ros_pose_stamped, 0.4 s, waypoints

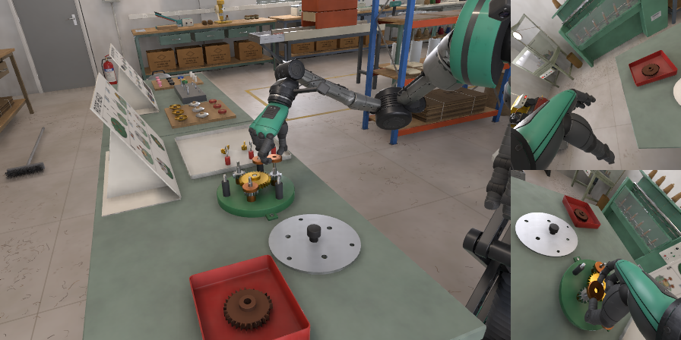R 374 -510 86, 0 0 -100, 97 26 0, 20, tips 17 23 107, 17 70 107, 6 45 62, -10 43 56, -22 42 50. L 461 1 264, 0 0 -100, -100 0 0, 96, tips 15 12 123, 21 -106 124, 4 -106 125, -13 -107 122, -28 -104 102. Camera 891 87 468, -54 -71 -46, -77 63 -6
right_pose: {position: {x: 0.3735, y: -0.5100, z: 0.0856}, orientation: {x: 0.608, y: 0.794, z: 0.001, w: 0.002}}
right_gripper: {position: 0.0195}
right_thumb: {thumb_x: 0.0167, thumb_y: 0.0231, thumb_z: 0.1067}
right_index: {index_x: 0.0169, index_y: 0.0702, index_z: 0.1075}
right_middle: {middle_x: 0.0063, middle_y: 0.0450, middle_z: 0.0624}
right_ring: {ring_x: -0.0105, ring_y: 0.0433, ring_z: 0.0555}
right_little: {little_x: -0.0220, little_y: 0.0418, little_z: 0.0504}
left_pose: {position: {x: 0.4606, y: 0.0008, z: 0.2636}, orientation: {x: 0.707, y: -0.707, z: 0.000, w: 0.000}}
left_gripper: {position: 0.0960}
left_thumb: {thumb_x: 0.0151, thumb_y: 0.0120, thumb_z: 0.1231}
left_index: {index_x: 0.0211, index_y: -0.1057, index_z: 0.1242}
left_middle: {middle_x: 0.0040, middle_y: -0.1063, middle_z: 0.1253}
left_ring: {ring_x: -0.0125, ring_y: -0.1068, ring_z: 0.1216}
left_little: {little_x: -0.0281, little_y: -0.1044, little_z: 0.1022}

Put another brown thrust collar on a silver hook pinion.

right_pose: {position: {x: 0.3742, y: -0.5122, z: 0.0736}, orientation: {x: 0.607, y: 0.794, z: -0.012, w: 0.000}}
right_gripper: {position: 0.0041}
right_thumb: {thumb_x: 0.0177, thumb_y: 0.0331, thumb_z: 0.1033}
right_index: {index_x: 0.0180, index_y: 0.0615, index_z: 0.1047}
right_middle: {middle_x: 0.0063, middle_y: 0.0451, middle_z: 0.0624}
right_ring: {ring_x: -0.0107, ring_y: 0.0436, ring_z: 0.0553}
right_little: {little_x: -0.0213, little_y: 0.0409, little_z: 0.0510}
left_pose: {position: {x: 0.4606, y: 0.0009, z: 0.2636}, orientation: {x: 0.707, y: -0.707, z: 0.000, w: 0.000}}
